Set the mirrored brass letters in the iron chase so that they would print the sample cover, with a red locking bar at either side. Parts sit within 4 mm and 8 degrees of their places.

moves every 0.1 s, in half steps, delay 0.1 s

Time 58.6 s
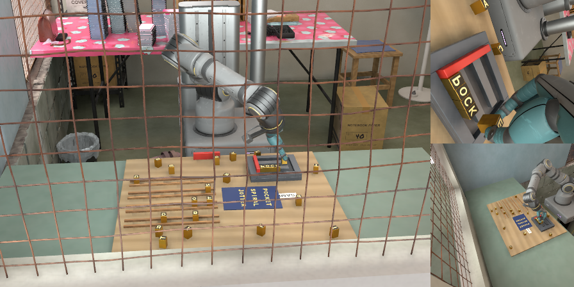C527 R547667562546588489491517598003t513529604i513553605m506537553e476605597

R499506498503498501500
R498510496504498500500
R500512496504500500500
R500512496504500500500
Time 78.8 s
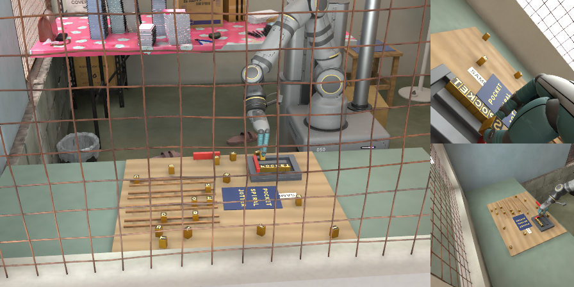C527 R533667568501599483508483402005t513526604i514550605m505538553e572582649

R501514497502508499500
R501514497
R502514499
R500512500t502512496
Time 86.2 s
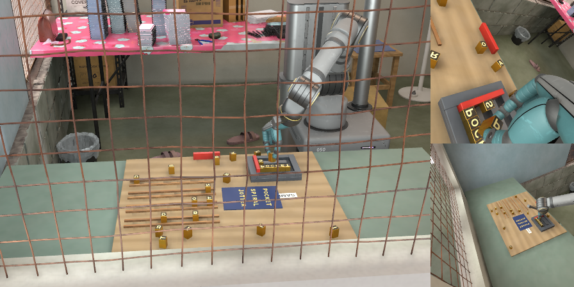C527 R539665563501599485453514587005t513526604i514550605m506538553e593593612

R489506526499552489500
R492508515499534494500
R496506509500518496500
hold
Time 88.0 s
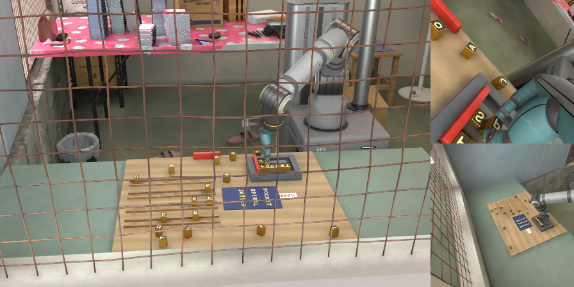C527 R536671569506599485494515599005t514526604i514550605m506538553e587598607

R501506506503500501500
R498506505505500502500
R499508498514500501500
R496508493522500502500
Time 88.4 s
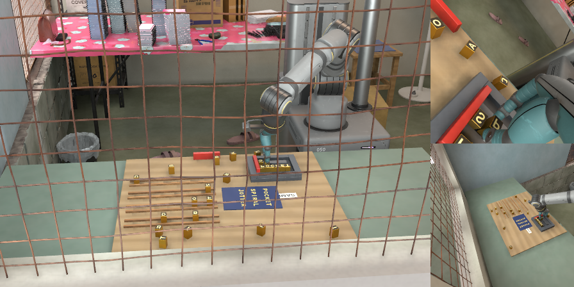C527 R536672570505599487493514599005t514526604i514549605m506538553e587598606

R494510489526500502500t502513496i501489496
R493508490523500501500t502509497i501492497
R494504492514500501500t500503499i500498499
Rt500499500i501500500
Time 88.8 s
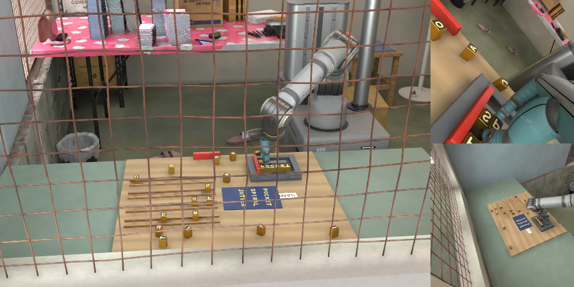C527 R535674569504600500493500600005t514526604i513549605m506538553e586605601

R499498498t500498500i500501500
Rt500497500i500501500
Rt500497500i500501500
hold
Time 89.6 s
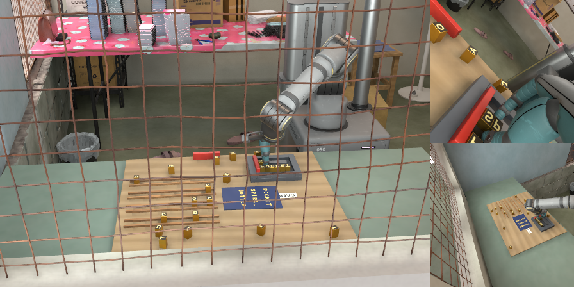C527 R535674569504600503493498600009t513523604i514552605m506538553e585607600

R502458492500494500500
R512450471497478499500
R526458443494456497500t499499500i500504500m500499502
R541476412491430496500t499501500m500500505
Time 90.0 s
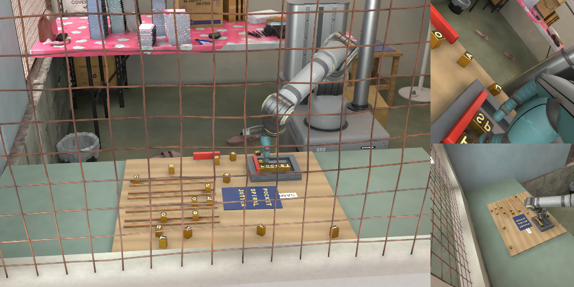C527 R536668567504600502489498599013t514520604i514553605m506538553e586605601

R552490390486412496500i500504500m500500505
R557498378484402500500t499501500i499502500m500500505
R557500374482400501500m499500505
R557500374480400501500
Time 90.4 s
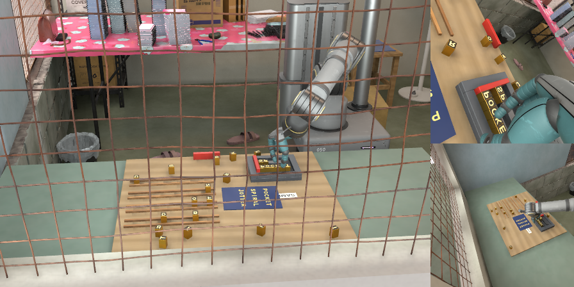C527 R544665549506600498444505583014t513520604i513557605m506537558e591605600

R557500374480400504500
R557500374478400505500m500500501
R559500373477400508500
R559500373473402510500
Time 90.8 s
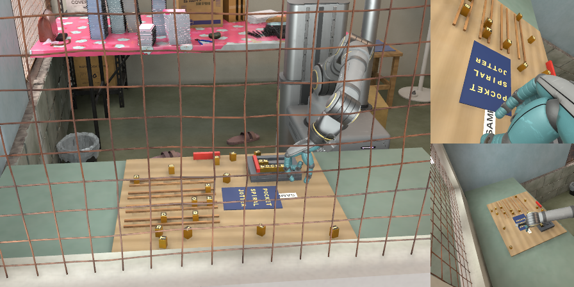C527 R554665527508599491407511535014t513521604i513557605m505537562e596606600

R555504379474406511500
R548516395476418511500
R538530414480434509500
R526540438483452507500
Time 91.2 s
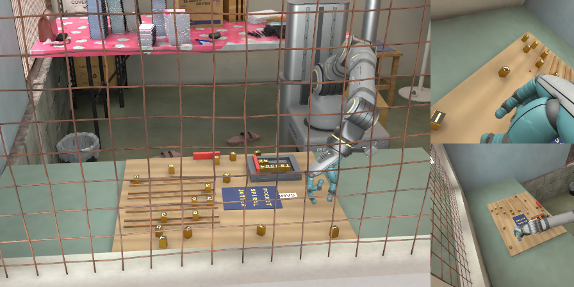C527 R564666506510598482403506478014t513521604i513557605m505537562e598607599

R515540460488468504500
R507526480
R501512493
hold
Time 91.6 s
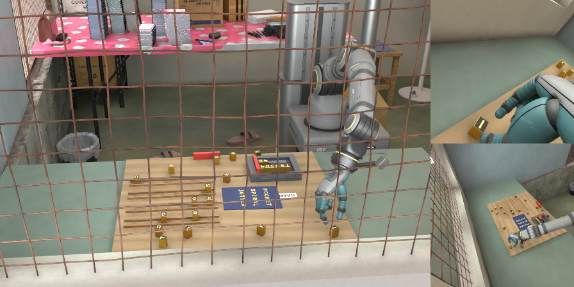C527 R568673497511597478410500455014t513521604i513557605m505537562e597610597

hold
R498500501
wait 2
R501510493
R506522486500502500500t500502500i500499500
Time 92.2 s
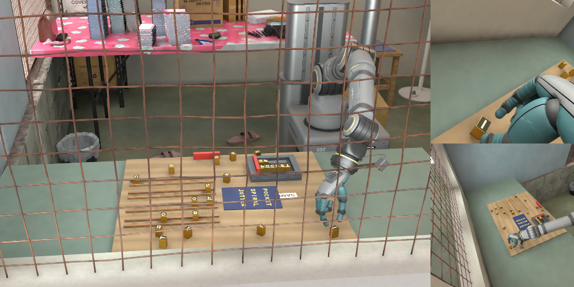C527 R568673497512597477411500455014t513521604i513557605m505537562e597610597

R506526486500504500500t500504499i500496499
R504518491t500501500i500498500
R500508496t500504500i500495500
R499504498
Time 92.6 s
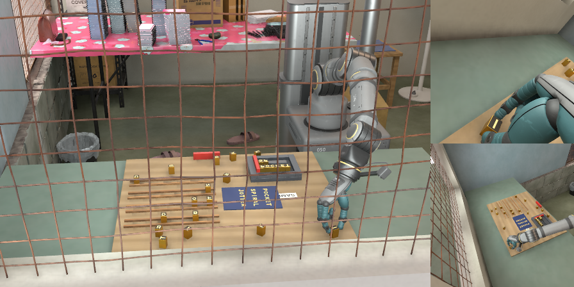C527 R569677495511597477410500457011t513523604i513555605m505537562e598614595

Rt500504500i501495500
Rt500504500i501495500
Rt500501499i500498499
Rt500506498i500493497m500500499
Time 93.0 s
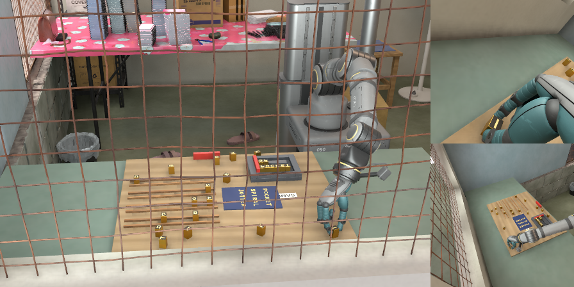C527 R569677494511597477410500457006t513526605i513551606m505537562e598615595

R500498500t501511496i502489495m500500497
R500494500t501513496i502488496
R498472501m500500497
R497448504500498500500m500500497
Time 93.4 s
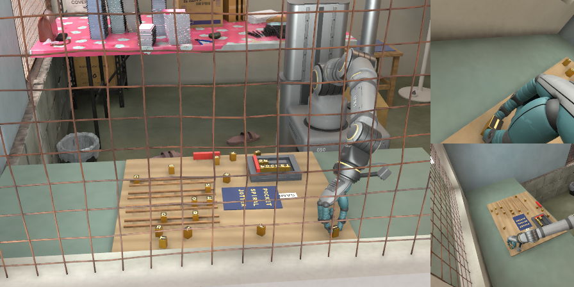C527 R569677494511597477410500457005t513526604i513550605m505537559e598615595

R489436522498490501500
R478438548496478500500m500500497
R461458589493460499500
R449480621493444499500
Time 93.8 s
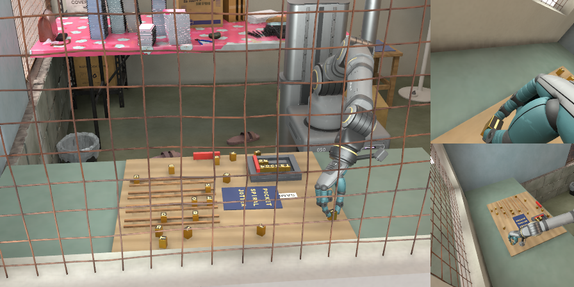C527 R567667499513596476414499450005t513526604i513550605m505537556e597607599

R449494629493440499500m500500498
R455500615494446501500
R464500597495454503500
R465500587495458503500m500501498e428472582
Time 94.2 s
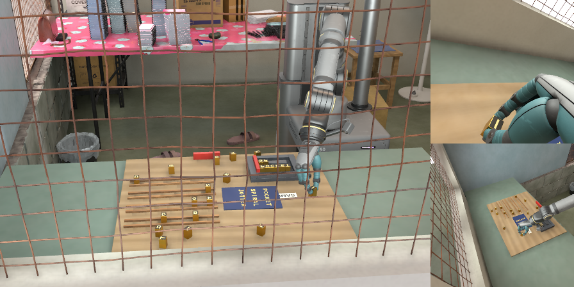C527 R559665520521595477435496424005t513526604i513550605m505537554e585589618

R464500585495460503500e430482581
R465498582495462503500e432490580
R464498581495462503500e437496577
R462498591494456501500e444500578
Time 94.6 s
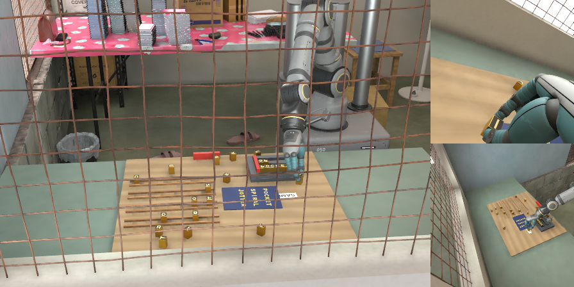C527 R553666535523595480455492411005t513526604i513550605m505538552e573585632

R451498612492446502500e451502586
R447496629490438503500
R449496625489440506500
R458498604491448505500
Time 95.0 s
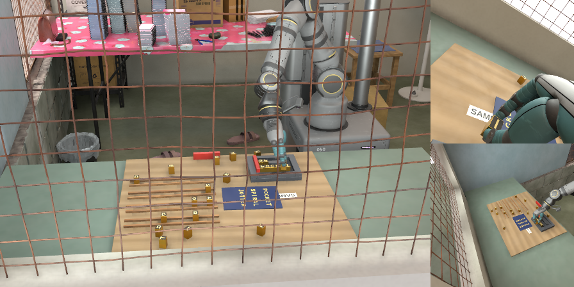C527 R545666555526595484486487402005t513526604i513550605m505538552e565585647

R470504575492462502500
R478506548496474500500
R488506525
hold
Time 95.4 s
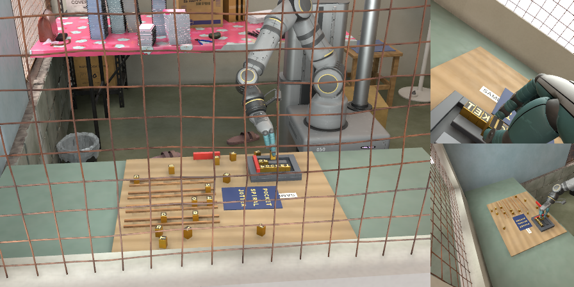C527 R540666568527595485508482402005t513526604i513550605m505538552e561586655

hold
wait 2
R501502497
R501508497501502502500
R502512499501504502500
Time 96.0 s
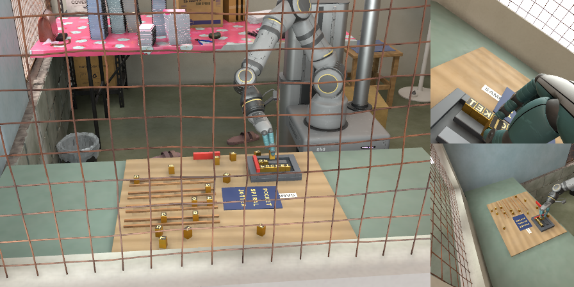C527 R539667569527595486509483402005t513526604i513550605m505538552e560587655

R502514499
R502512499501504502500
R501512497
R501514497
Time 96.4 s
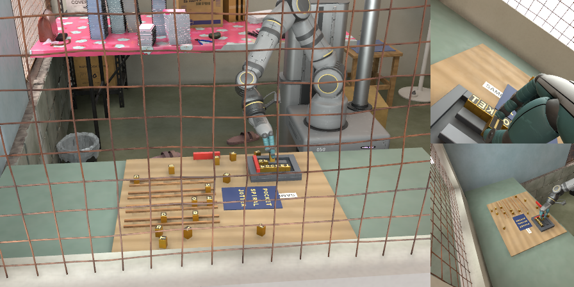C527 R539669569526595486507483402005t513526604i513550605m505538552e560587655

R502512499
R501510502
R500508504
R498508505502500499500
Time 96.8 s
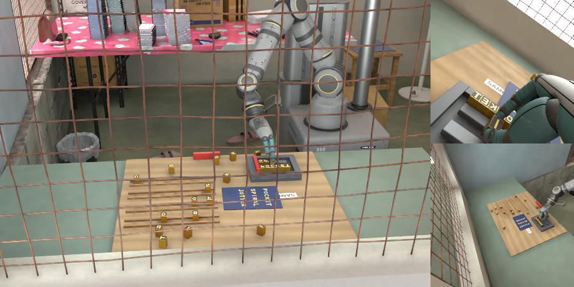C527 R540671569526596486506483402005t513526604i513550605m505538552e558588655

R498508501509500500500
R497508495516500500500
R497508490524500503500
R494508489524500503500
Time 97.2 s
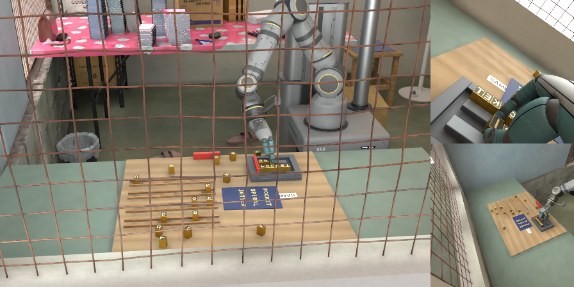C527 R539673569526596490507487401005t513527604i513550605m505538552e558588654

R495506491522500502500t501507498i501493498
R496502493t500501500i500499500
Rt500499500i500501500
R499498498t500499500i500501500
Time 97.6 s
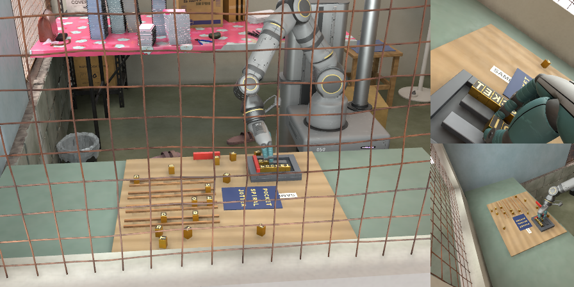C527 R538674568525597502507500400006t513526604i513551605m505538552e559588648

Rt500498500i500502500
hold
hold
Rt500501500
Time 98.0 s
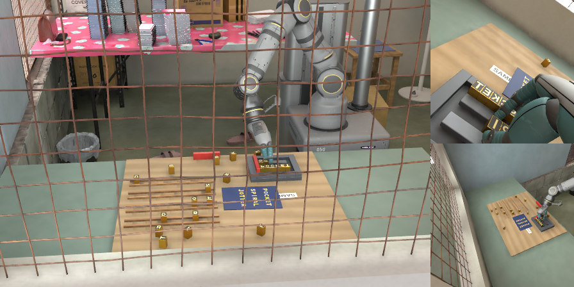C527 R538674568525597502507501400009t513524604i513553605m505538552e559588648

R502492499
R502474499
R496458497502506499500
R488452495503522501500
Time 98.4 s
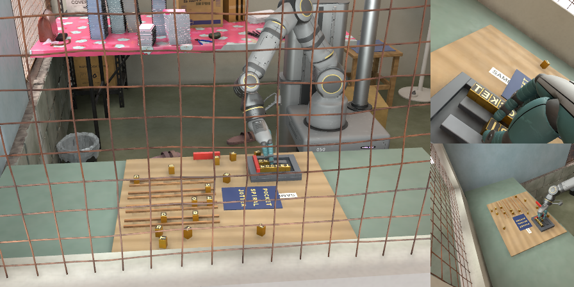C527 R538671568525597502507501400008t513525604i513553605m505538552e560587648

R479460491506542499500t500497500i500504500m500499504
R468478488508566498500m500498506
R462490484510582497500t500497500m500497505
R457498482511592499500m500500505
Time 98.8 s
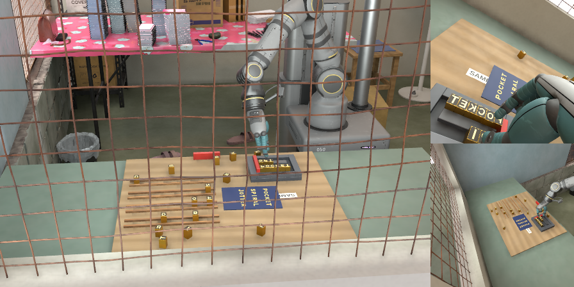C527 R534665567526597499479505402011t513523604i513557605m505536557e568583648

R457500482512594501500m500500504
R456500481513594502500m500501503
R457498480514592504500m500500502
R459498479514590506500
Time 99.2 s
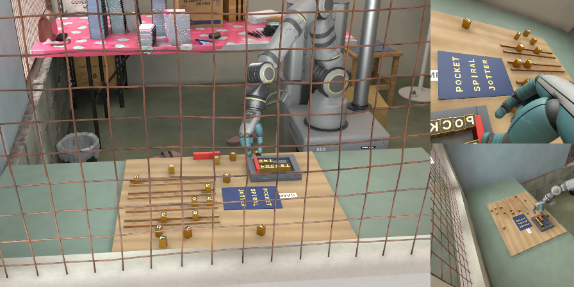C527 R527665564524597492430512430013t513522604i513557606m505536561e575582643

R457498480515590508500
R456498481515592510500
R453498480518594513500
R453500480519596515500e477540419
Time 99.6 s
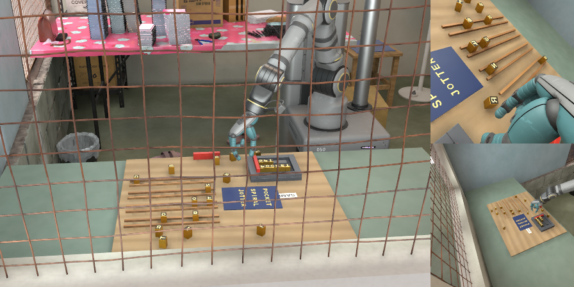C527 R519665560515598490403513478012t513522604i513557606m505536562e576583635

R455504479519592515500
R461516482518582513500
R469528485516568512500
R478540489512550509500
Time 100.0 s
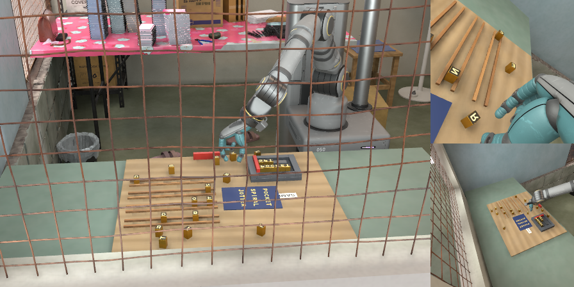C527 R511666557504600496405505532012t513522604i513557606m505536562e572591620

R485542492508534507500
R492530498
hold
hold
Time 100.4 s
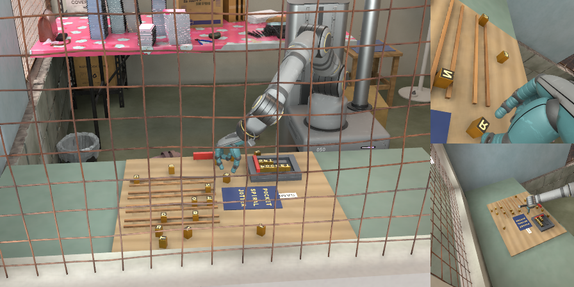C527 R509673556500600500413500550012t513522604i513557606m505536562e569600610

hold
R499502498
R498514492500502500500
R496524488t500501500i500498500
R496524488t500503500i500495499
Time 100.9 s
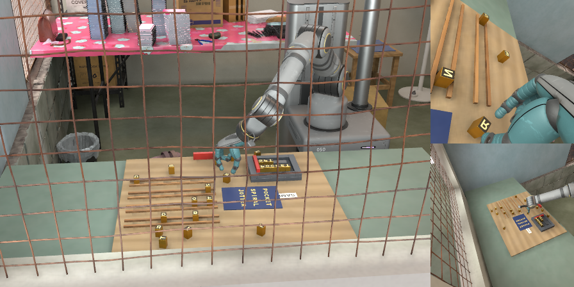C527 R508674556500600500413500550012t513522604i513557606m505536562e569601610

R497516495t500501500i500498500
Rt500504500i500495500
R500504500
Rt500503500i500495500
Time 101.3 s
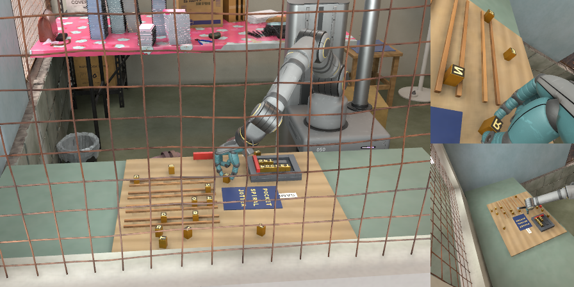C527 R508677554500600500414500551009t513524604i513554605m505536562e568603608

Ri500496500
Rt500504499i501495498
Rt501509497i502490496m500500498
R500498500t501513496i502487495m500500497
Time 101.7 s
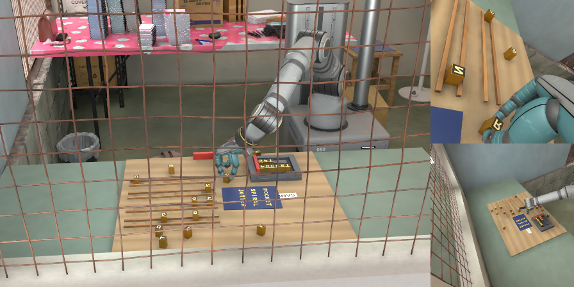C527 R508677554500600500414500551006t513525604i513551606m505536562e568603608

R500490500i502488496
R500468500m500500497
R503446501499504498500t501513496
R520436507497516499500m500500497
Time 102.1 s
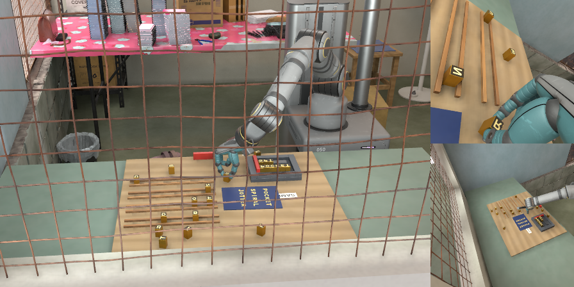C527 R508676554500600500414500551004t513526604i514550605m505536559e568603608

R542442518495534498500
R574462533490556499500
R598482543486574496500m500500497
R613494550485586492500
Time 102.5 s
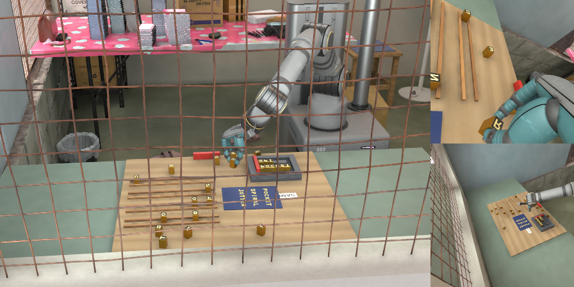C527 R514666557500600497424502565004t513526604i514550605m505536556e571599611

R616500551485590490500e522468532
R604500546487582489500
R589502539492568489500m500501499
R565506528493550490500
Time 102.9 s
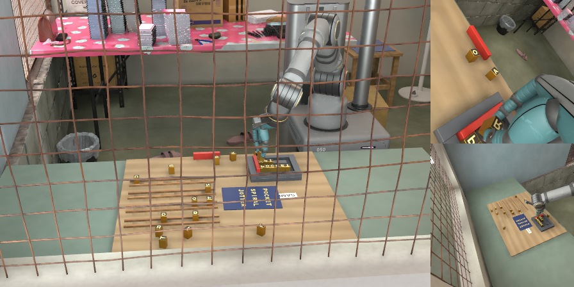C527 R534665565501599487466513593004t513526604i514550605m506536553e576593616

R544510519495534491500
R524508510497520495500
hold
hold
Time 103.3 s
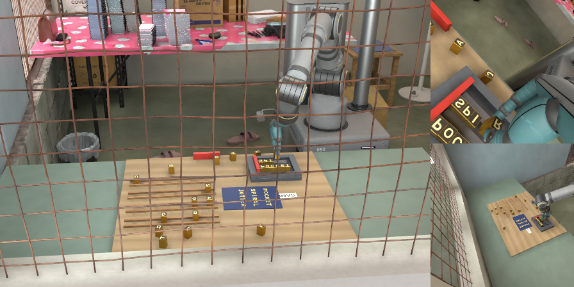C527 R543666569501598483490518598005t513526604i514550605m506537553e578590619

hold
R500500500
R500504500
R500508500501502497500
R500512500501504497500
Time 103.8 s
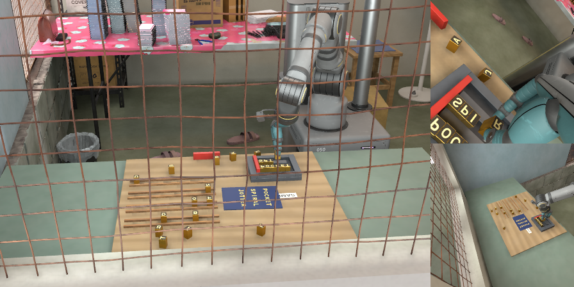C527 R543667569502598483491517598005t513526604i514550605m506537553e578590619

R498514501501506497500
R498514501
R500514500
R500514500500502500500t502512496
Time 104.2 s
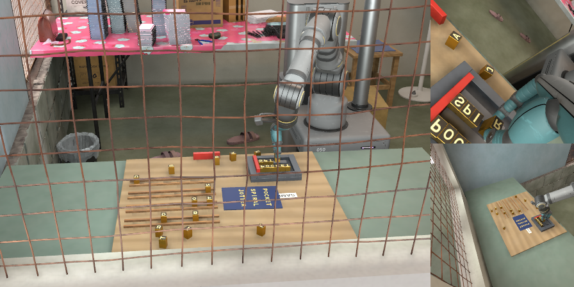C527 R543669570503599483495517598005t513526604i514550605m506537553e577591618

R500512500
R498510501
R499508503
R498506505502500499500
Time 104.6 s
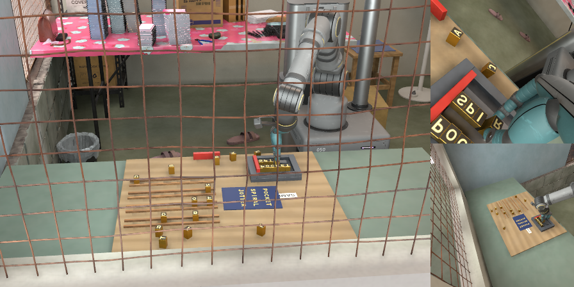C527 R543672570502599483495517598004t513527604i514550605m506537553e577591618

R500506504507500501500
R499506498516500500500
R498508492522500502500
R494510489524500503500
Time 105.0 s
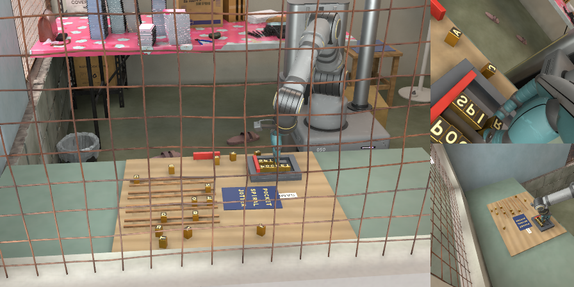C527 R543673570502599489495512599005t513526604i514550605m506537553e576592616

R493508490522500502500t502508498i501492498
R494504494514500501500t500502500i500498500
Rt500499500i500500499
R499498498t500498500i500501499
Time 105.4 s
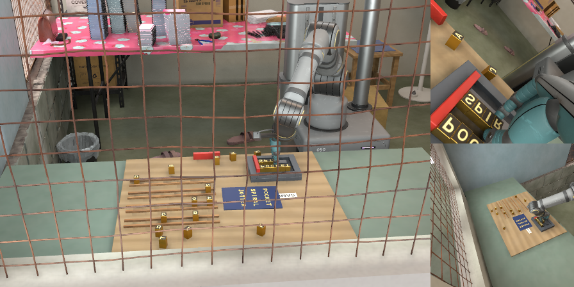C527 R542674569501600500495500600006t513526604i514551606m506537553e575598610

Rt500498500i500501500
Rt500498500i500501500
Ri500501500
hold
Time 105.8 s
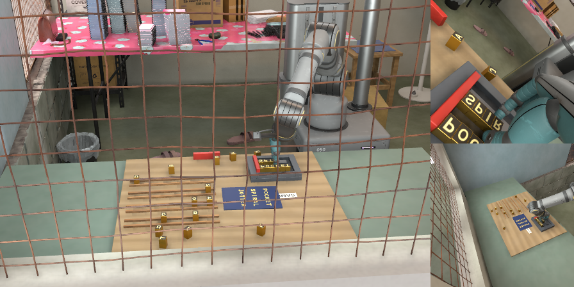C527 R542674569501600500495500600008t513524604i514553605m506537553e575599609

Rt501498500
R500492500
R500474500
R499456498t500498500
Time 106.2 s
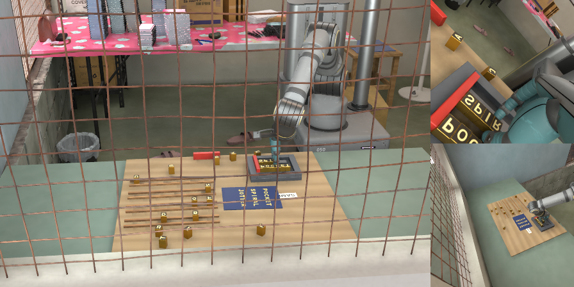C527 R542673569501600500495500600010t514523604i514553605m506537553e575598609

R499444498t499500500i500501500m500500501
R500450500t499501500i499502500m500499505
R500468500m500500505
R500486500m500500504
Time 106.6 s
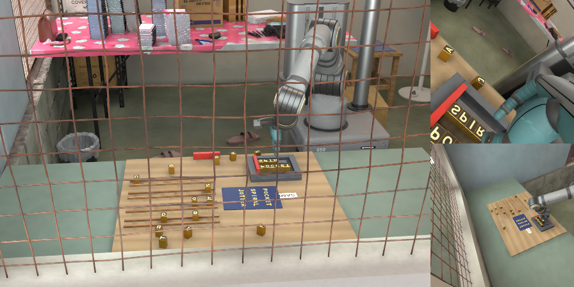C527 R542665569501600500495500600010t513523604i513555605m506537555e576596611

Rm500500502
Rm500500502
hold
Rm500500502 B500499500
B500495500
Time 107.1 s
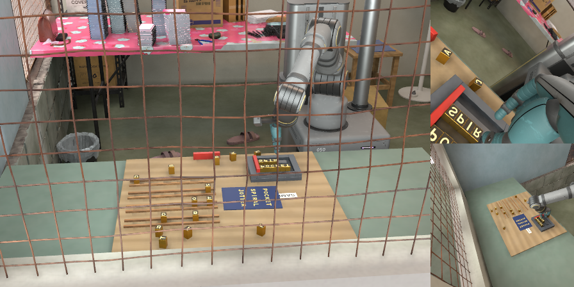C527 R542664569501600500495500600010t513523604i513555605m506537559e576596612

Rm500500502 B500488500
B500479500
Rm500500502 B500472500
B500465500
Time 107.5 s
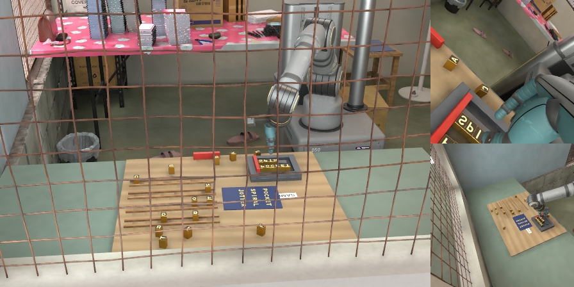C527 R536664568501600500495500600010t513523604i513555605m506537561e572596611

B500458500
B500452500
B500446500
B500441500
